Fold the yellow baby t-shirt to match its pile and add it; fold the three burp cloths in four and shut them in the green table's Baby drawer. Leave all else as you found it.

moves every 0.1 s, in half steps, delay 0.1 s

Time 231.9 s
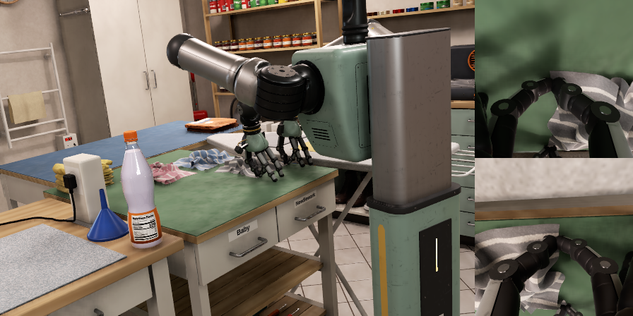C514 R532618702486599494574507433000t500496646i523587641m500507647r477586642e609513696 L504617670504599515425493566000t500505646i523411640m500493648r477420644e463509606

Ri500496502 Lr500502501
Ri500497502
Ri500498501
Ri500497501
Ri500498501
Ri500497502
Ri500495503
Ri500496502
R501502498i500498501
Ri500497501
R501504498i500496502
hold
Ri500495503
hold
Ri500495502
Ri500496502
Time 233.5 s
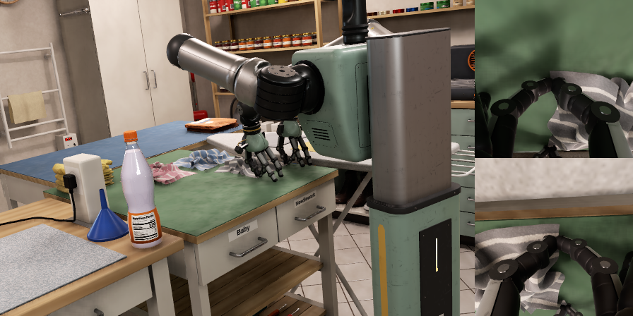C514 R532618702486599494574506433000t500496646i523584642m500507647r477586642e609513696 L504617670504599515425493566000t500505646i523411640m500493648r477422645e463509606

hold
Ri500495503
hold
Ri500495502
Ri500496502
R501502498 L501502498
R501498498i500495503 L501498498
R501492498i500495502 L499492498
R501486498i500496502 L499484498
R501480498i500497501 L501480496
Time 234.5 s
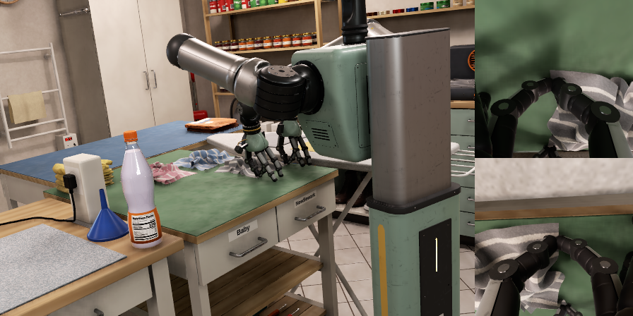C514 R532617702486599494574506433000t500496646i523581644m500508648r477587642e609512695 L503617670504599515425493566000t500505646i523411640m500493648r477422645e463509606

R501478496502498501500i500498501 L501480496
R501480496 L501480498t500500499m500502499r500499500
R501486498 L501486498t500501499i500494495r500489494
R500490500t500499499i500502499m500496499r500503498 L501490498t500502499i500491493m500502499r500484491
